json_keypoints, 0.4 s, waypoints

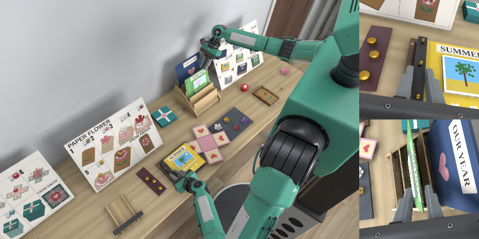R 664 -329 1022, 6 49 -87, 98 -18 -4, 21. L 452 229 844, 83 -17 -54, -19 -98 2, 20. Base. Camera 112 671 2068, 34 -48 -81, -80 -60 1
{"right": {"points": [656.6, -387.6, 1126.3, 643.7, -324.9, 1022.7, 683.8, -332.4, 1021.2]}, "left": {"points": [353.1, 249.6, 908.3, 448.3, 209.3, 844.2, 456.1, 248.5, 843.5]}, "base": [0.0, 0.0, 0.000]}

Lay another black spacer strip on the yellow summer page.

{"right": {"points": [647.0, -374.7, 1109.7, 633.8, -311.5, 1006.6, 673.8, -319.2, 1004.8]}, "left": {"points": [352.8, 249.3, 909.4, 446.8, 202.5, 845.4, 457.1, 255.3, 844.5]}, "base": [0.1, -0.1, 0.000]}
